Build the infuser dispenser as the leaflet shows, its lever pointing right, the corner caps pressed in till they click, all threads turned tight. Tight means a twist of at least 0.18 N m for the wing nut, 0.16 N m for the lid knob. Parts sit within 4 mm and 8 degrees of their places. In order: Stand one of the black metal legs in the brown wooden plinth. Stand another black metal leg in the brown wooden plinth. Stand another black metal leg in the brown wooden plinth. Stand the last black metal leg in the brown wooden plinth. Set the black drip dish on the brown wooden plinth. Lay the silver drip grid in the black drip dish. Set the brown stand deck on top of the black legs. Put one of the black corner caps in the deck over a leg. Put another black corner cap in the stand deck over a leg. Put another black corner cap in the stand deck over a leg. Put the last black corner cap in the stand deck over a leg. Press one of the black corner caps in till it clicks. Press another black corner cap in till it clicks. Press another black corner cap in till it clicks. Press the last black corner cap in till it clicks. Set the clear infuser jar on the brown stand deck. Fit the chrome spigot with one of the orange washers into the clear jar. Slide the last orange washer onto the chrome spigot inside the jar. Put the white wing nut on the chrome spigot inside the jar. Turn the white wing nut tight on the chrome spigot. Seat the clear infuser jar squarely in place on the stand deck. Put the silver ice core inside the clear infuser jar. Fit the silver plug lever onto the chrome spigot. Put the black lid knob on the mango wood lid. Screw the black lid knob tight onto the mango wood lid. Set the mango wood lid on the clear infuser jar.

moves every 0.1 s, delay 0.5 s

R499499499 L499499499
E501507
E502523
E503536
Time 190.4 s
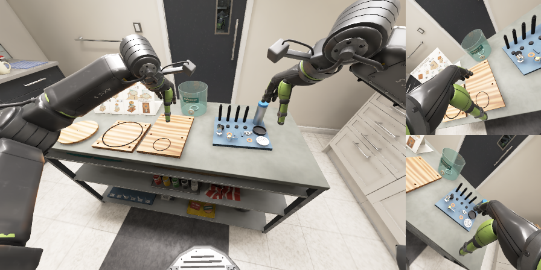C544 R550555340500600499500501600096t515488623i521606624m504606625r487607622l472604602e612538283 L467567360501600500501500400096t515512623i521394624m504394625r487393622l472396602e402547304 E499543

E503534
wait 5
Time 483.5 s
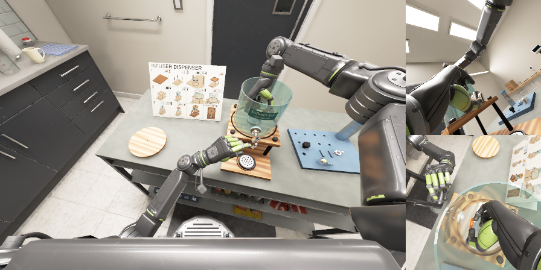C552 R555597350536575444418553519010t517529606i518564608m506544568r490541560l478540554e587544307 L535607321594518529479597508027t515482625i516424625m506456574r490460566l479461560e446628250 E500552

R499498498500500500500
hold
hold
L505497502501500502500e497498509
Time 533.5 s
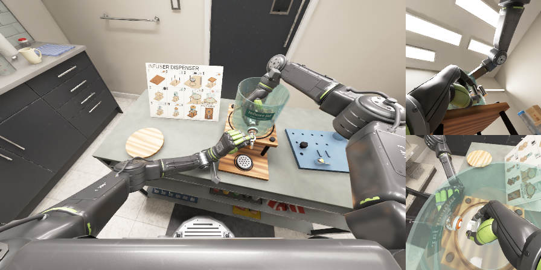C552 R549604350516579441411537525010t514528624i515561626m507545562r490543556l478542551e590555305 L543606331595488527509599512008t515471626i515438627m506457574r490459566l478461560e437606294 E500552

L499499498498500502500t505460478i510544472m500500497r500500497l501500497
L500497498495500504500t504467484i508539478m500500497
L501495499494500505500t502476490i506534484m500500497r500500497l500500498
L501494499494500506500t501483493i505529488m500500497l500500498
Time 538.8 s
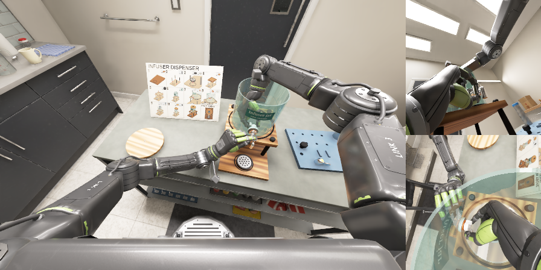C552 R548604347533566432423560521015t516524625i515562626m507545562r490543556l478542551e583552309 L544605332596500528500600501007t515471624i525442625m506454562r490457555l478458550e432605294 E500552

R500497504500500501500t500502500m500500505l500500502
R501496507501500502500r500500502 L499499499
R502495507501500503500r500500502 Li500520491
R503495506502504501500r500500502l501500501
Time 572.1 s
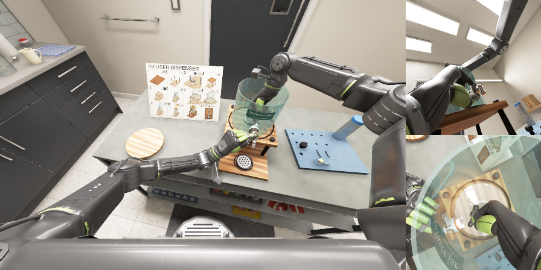C552 R555603350508573432466566566000t537581589i520548623m506543574r490540566l479539560e596545301 L545605332595500531500600502005t515466624i515437625m507454562r490457556l478458551e433606294 E500552

R499500490500499500500
R498498488
R496495490
R494492495
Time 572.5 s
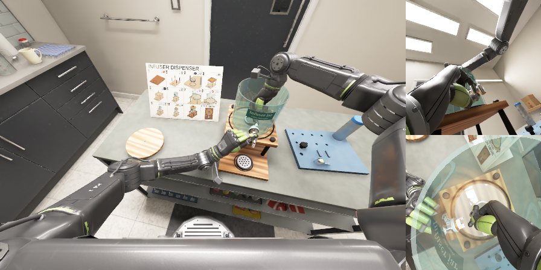C552 R556603349508573432466567566000t537581589i520548623m506543574r490540566l479539560e597545301 L545605332595500531500600502005t515466624i515437625m507454562r490457556l478458551e433606294 E500552

R492491498
R490491499
R488492500
R487494500
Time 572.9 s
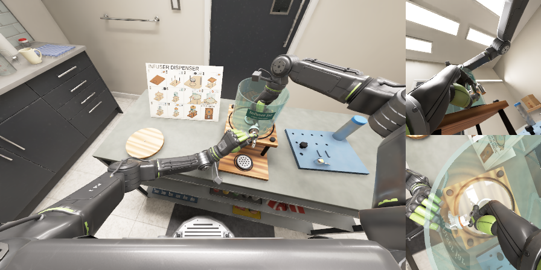C552 R555603345509573432465566566000t537581589i520549623m506543574r490540566l479539560e599545299 L545605332595500531500600502005t515466624i515437625m507454562r490457556l478458551e433606294 E500552

R488496500
R491497500
R494498500
hold
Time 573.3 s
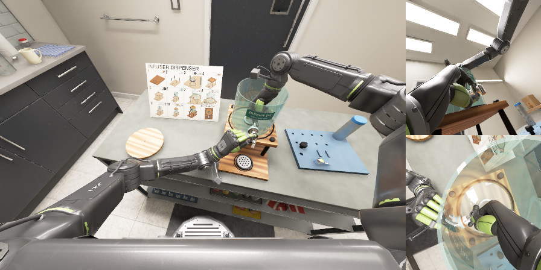C552 R552600345509573432465567566000t537581588i520549623m506543574r490540566l479539560e598544299 L544605332595499531500600502005t515466624i515437625m507454562r490457556l478458551e432606294 E500552

hold
hold
R493500500500499500500
R490501501500498500500
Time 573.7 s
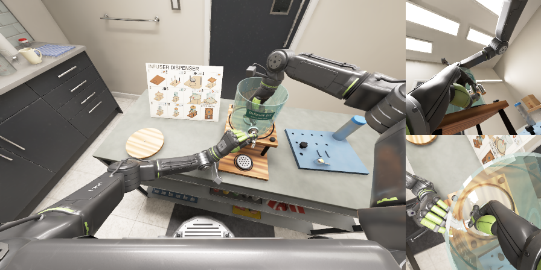C552 R550599346509573432465566566000t537581589i520547622m506543574r490540566l479539560e597544301 L545605332595499531500600502005t515466624i515437625m507454562r490457556l478458551e433606294 E500552

R492501500
hold
hold
hold
R495504500
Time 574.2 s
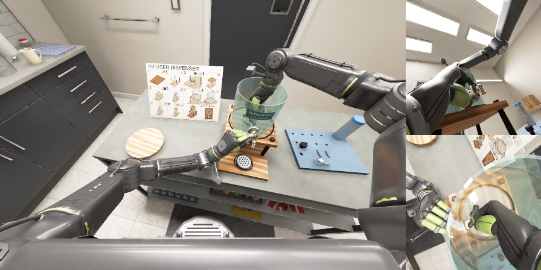C552 R548599347509573432464566566000t537581589i520546622m506543574r490540566l479539560e595544302 L545605332595500531500600502005t515466624i515437625m507454562r490457556l478458551e433606294 E500552

R492506500500499500500
R493505500
hold
hold
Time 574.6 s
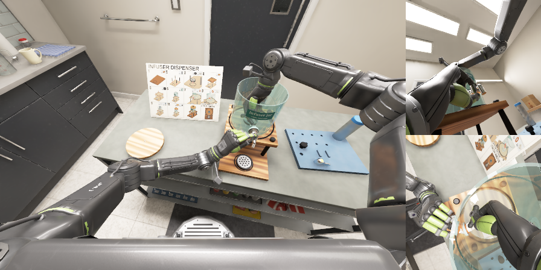C552 R547600347510573432464566566000t537581589i520546621m506543574r490540566l479539560e595544302 L545605332595499531500600502005t515466624i515437625m507454562r490457556l478458551e433606294 E500552

hold
R496504499
R494507500
R495506500500500499500
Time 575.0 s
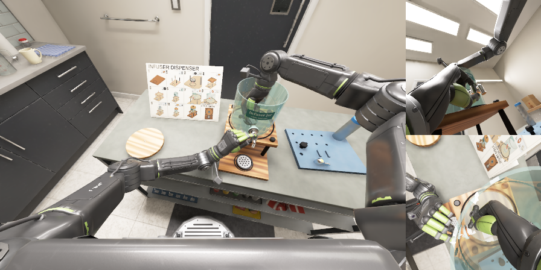C552 R546601347510573432463566565000t537581589i520544620m506543574r490540566l479539560e594545303 L545605332595499531500600502005t515466624i515437625m507454562r490457556l478458551e433606294 E500552

hold
hold
hold
R497504499
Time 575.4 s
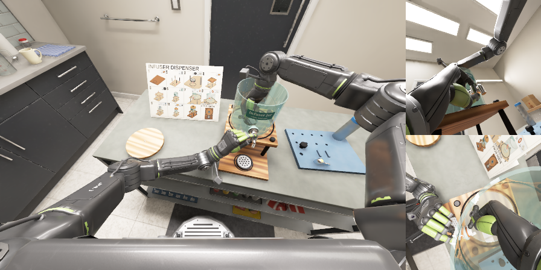C552 R545602348510573432463566565000t537581589i520542620m506543574r490540566l479539560e593546303 L545605332595499531500600502005t515466624i515437625m507454562r490457556l478458551e433606294 E500552

R497507499
R498508499
R498508499
R499507498500500500500i501509505
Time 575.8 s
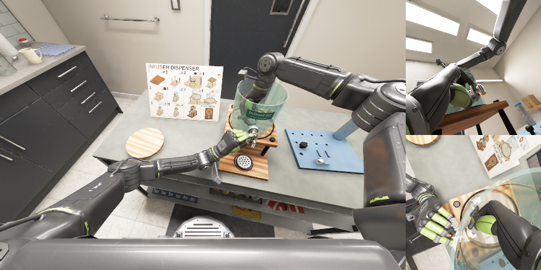C552 R545603348511573432464567565000t537581589i520541619m506543574r490540566l479539560e593546304 L545605332595499531500600502005t515466624i515437625m507454562r490457556l478458551e433606294 E500552

R499506498
hold
hold
R499506498e499498500
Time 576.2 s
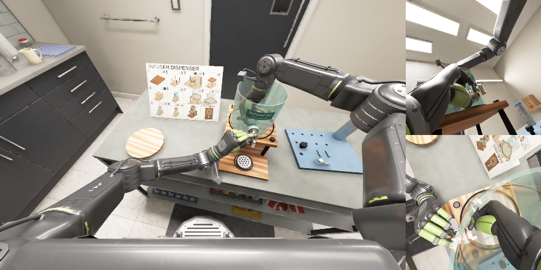C552 R544604348511573432464566565000t537580589i520538617m506543574r490540566l479539560e592547304 L545605332595499531500600502005t515466624i515437625m507454562r490457556l478458551e433606294 E500552

R500508498e500500499
R500509497
R501509497
hold
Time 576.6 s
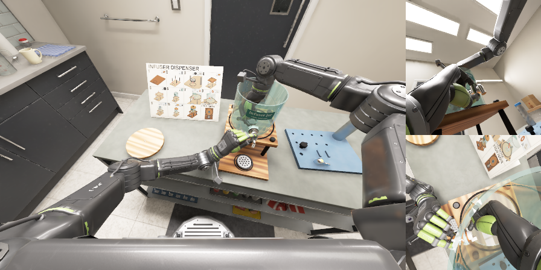C552 R544605348510573432464566566000t537580589i520538617m506543574r490540566l479539560e593547304 L545605332595499531500600502005t515466624i515437625m507454562r490457556l478458551e433606294 E500552

hold
hold
R502510497
R502513497
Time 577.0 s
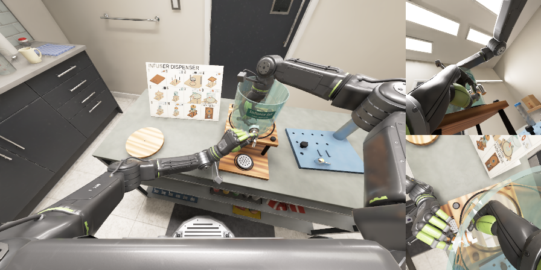C552 R544605348510573432463566566000t537580589i520536616m506543574r490540566l479539560e593545304 L545604332595499531500600502006t515466624i515437625m507454562r490457556l478458551e433606294 E500552

hold
hold
R503509496
hold
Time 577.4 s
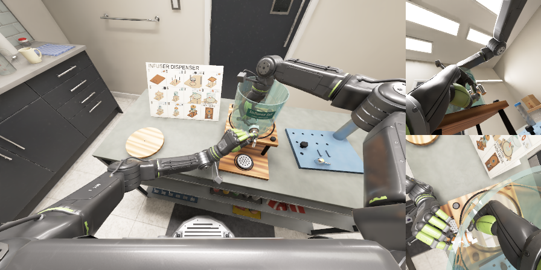C552 R544605348510573432463566566000t537580589i520535615m506543574r490540566l479539560e593546304 L545604332595499531500600502006t515466624i515437625m507454562r490457556l478458551e433606294 E500552

R503508496
R501506497
R500503497
R498500497
R496499498
R495500498
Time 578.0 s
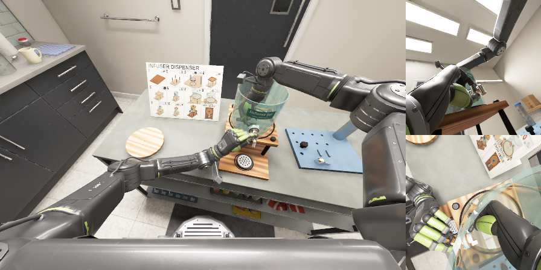C552 R544606348510573433463566566000t537580590i519534614m506543574r490540566l479539560e593546304 L545604332595499531500600502006t515466624i515437625m507454562r490457556l478458551e433606295 E500552

R496502499
R497504499
R497504499
R498503499
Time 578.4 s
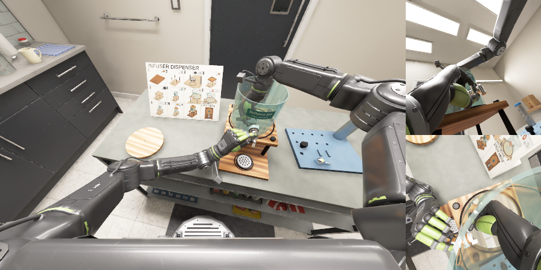C552 R543605348511573432464566565000t537581589i520539618m506543574r490540566l479539560e592546304 L545604332595499531500600502006t515466624i515437625m507454562r490457556l478458551e433606294 E500552

hold
hold
hold
R501495499500499500500
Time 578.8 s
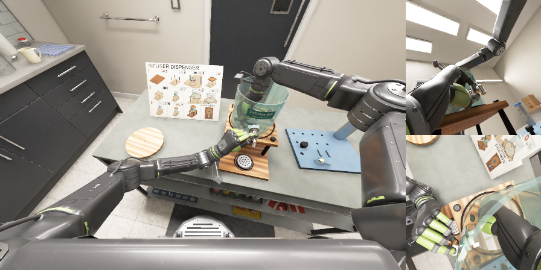C552 R542607348511573432464566565000t537582588i520547622m506543574r490540566l479539560e591546305 L545604332595499531500600502006t515466624i515437625m507454562r490457556l478458551e433606294 E500552

R503491500
R505490503
R505491506
R504493509
R503495510
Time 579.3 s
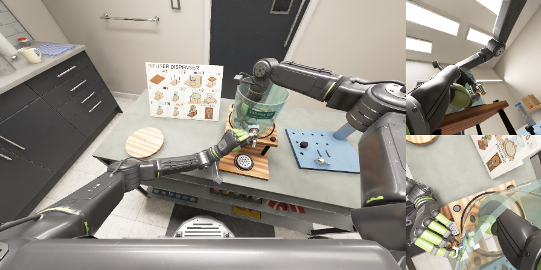C552 R542607348511573432463566565000t537582588i520547622m506543574r490540566l479539560e591546305 L545604332595499531500600502006t515466624i515437625m507454562r490457556l478458551e433606294 E500552

R502498507
hold
hold
hold
